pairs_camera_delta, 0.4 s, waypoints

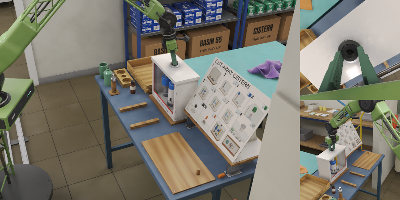R 126 -188 1818, 21 81 55, 6 55 -84, 31. Base. Camera 1908, 0 -83 -56

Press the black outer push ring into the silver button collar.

position x=+0 y=+8 z=+5 grip=-31 | base forward=+0 left=+0 turn_left=+0.0
